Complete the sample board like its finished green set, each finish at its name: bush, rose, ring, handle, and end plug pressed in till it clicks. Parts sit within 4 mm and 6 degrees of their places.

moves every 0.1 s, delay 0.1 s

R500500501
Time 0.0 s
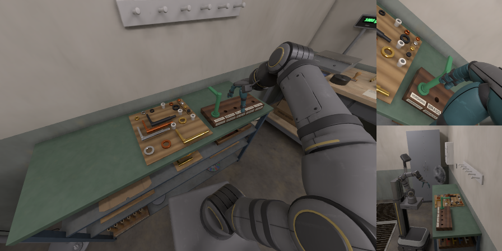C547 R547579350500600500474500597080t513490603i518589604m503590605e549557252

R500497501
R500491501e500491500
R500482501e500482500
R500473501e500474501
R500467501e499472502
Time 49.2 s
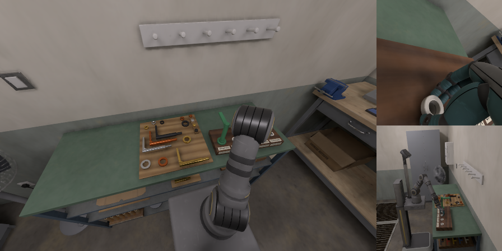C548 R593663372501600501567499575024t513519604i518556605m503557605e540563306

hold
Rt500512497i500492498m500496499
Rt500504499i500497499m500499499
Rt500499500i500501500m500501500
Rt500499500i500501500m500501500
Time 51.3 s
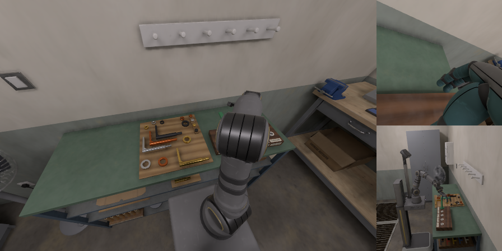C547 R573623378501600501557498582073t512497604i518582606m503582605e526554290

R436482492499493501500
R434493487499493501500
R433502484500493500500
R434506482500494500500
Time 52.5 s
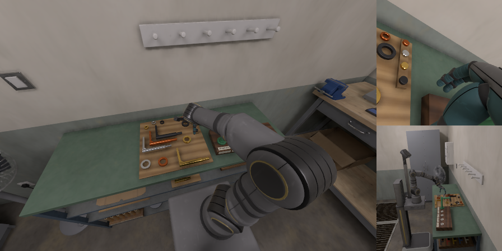C547 R509628361501600501538499593073t512497604i518582606m503582605e537552272

R445530471499494500500
R446532470500494500500
R446533470500493501500
R447533470500493501500
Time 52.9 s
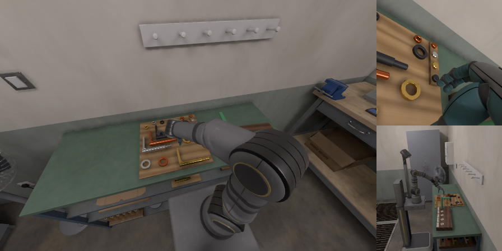C547 R491638352501600501531499595073t512497604i518582606m503582605e530551274

R447533469499494501500
R448533470499494500500
R451535472499494500500
R458535476500494501500e457511503
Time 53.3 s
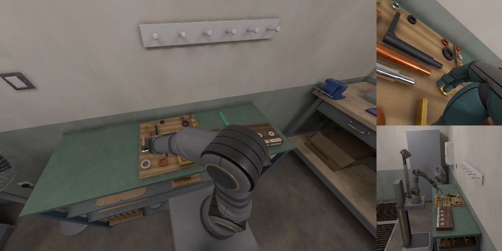C547 R473650341501600500524499597073t512497604i518582606m503582605e518553277

R471534483e463511501
R484529490500498501500
R494519496
hold
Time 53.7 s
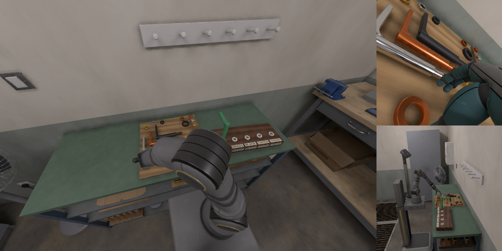C547 R463661336500600500520499598073t512497604i518582606m503582605e506556279

hold
R501501501
hold
R501500501
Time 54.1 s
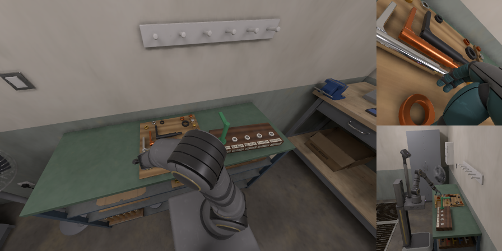C547 R463662336500600500520500598073t512497604i518582606m503582605e503557279

hold
hold
R502499501
hold
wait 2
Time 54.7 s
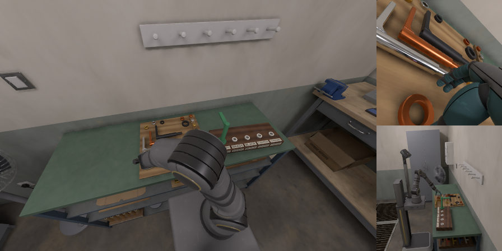C547 R463662336500600500520500598073t512497604i518582606m503582605e504557279

hold
R501508500t500505500i500496500m500495500
R501516500
R501521500m500495500
R501521501t500504500i500497500m500495500
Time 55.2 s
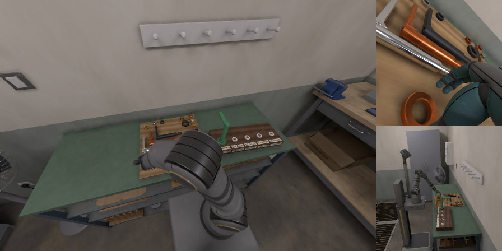C547 R463665336500600500520500598064t513501605i518578606m503578605e502558279

R501517501t500505500i500497500m500495500
R501512501i500497500m500495500
Rt500504500i500497500m500495500
Rt500504500i500497500m500495500
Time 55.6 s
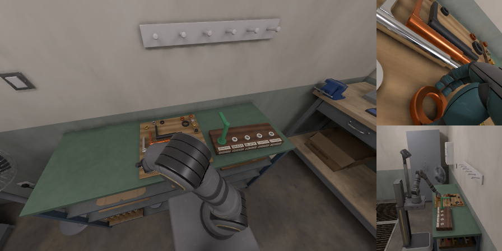C547 R463671336500600500520500598055t513505605i518575606m503572605e497561280

Rt500504500i500497500m500495500
Rt500499500i500496500m501500500
Rm500501500
Rt500501500i500501500m500499500
Rt501510500i500497500m500496500
